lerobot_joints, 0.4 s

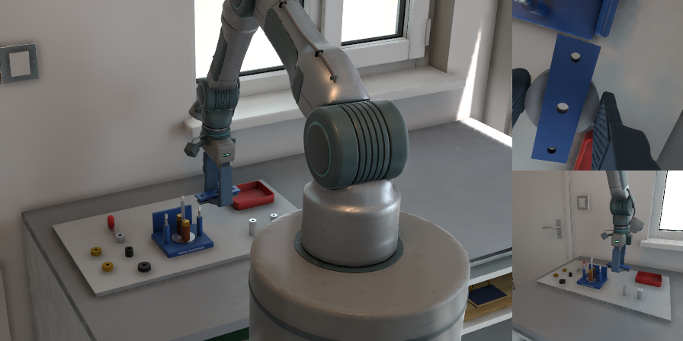R joints 6 62 83 3 28 81, 681 -66 96, 11 1 -99, 99 0 11, 57. Torso joints 370. Base. Camera -914 680 977, 80 -43 -43, -47 -88 1
{"j1.pos": 6.3, "j2.pos": 62.1, "j3.pos": 83.2, "j4.pos": 2.6, "j5.pos": 28.1, "j6.pos": 81.3, "grip.pos": 64, "t1.pos": 370.2, "forward.pos": 0.0, "left.pos": 0.0, "turn_left.pos": 0.0}

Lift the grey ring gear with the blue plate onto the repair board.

{"j1.pos": 7.4, "j2.pos": 70.5, "j3.pos": 77.4, "j4.pos": 2.8, "j5.pos": 25.2, "j6.pos": 79.9, "grip.pos": 52, "t1.pos": 370.4, "forward.pos": 0.2, "left.pos": 0.1, "turn_left.pos": 0.0}
